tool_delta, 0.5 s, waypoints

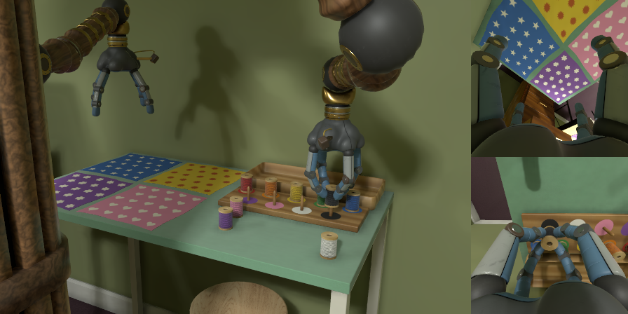R 241 367 1024, 1 100 0, -31 0 95, 28, tips 0 -24 177, 24 0 178, 0 24 178, -24 -1 178. L -355 215 1371, 0 100 0, 89 0 -45, 195, tips 0 110 179, 110 0 179, 0 -110 179, -110 0 179. Base. Camera 1232, 0 27 96, 100 0 0

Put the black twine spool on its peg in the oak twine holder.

R500500512500502500485t500509495i483500491m498485493r517501491 L500499500500500500500 B500500500
